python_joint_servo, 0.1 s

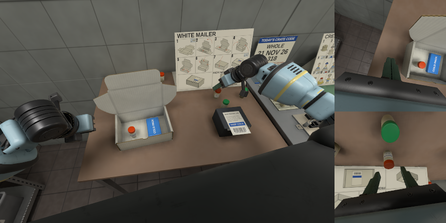R joints 67 56 -50 82 65 -60 5, 611 -424 884, 49 11 -86, -23 97 0, 56. L joints 71 44 -60 124 44 -94 -116, 477 191 933, 44 -3 -90, -2 -100 2, 0. Torso joints 460. Base. Head -15 52. Camera 153 -19 1369, 60 -16 -79, -26 -97 0
right.servo_j([1.177, 0.983, -0.864, 1.437, 1.136, -1.048, 0.094])
right.gripper.move(0.056)
left.servo_j([1.244, 0.775, -1.042, 2.162, 0.776, -1.636, -2.021])
left.gripper.move(0.000)
torso.move(0.460)
base.move(0.000, 0.000, 0.000)
head.move(-0.262, 0.906)

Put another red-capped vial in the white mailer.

right.servo_j([1.135, 0.964, -0.872, 1.403, 1.120, -0.992, 0.079])
left.gripper.move(0.005)
